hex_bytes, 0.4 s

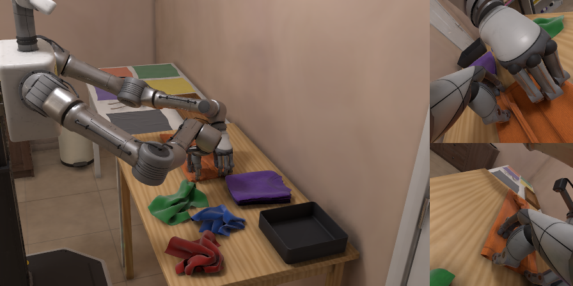R -44 947 1656, -1 100 3, -31 -3 95, 45, tips 14 20 134, 25 81 136, 7 81 135, -12 81 132. L 50 948 1691, 0 100 -1, -35 1 94, 44, tips 14 -20 134, 25 -81 135, 6 -80 135, -12 -81 132. Base. Camera 1747, 2 44 90, 100 -4 0

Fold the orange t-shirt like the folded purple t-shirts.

7FC7FF8048008008009C97FA81E7F78007DE7F98007E47FF7FF7E280180280880E7ED7F38079A77FA7E57FF80080E7FE7FE8028007FF81F801800800800
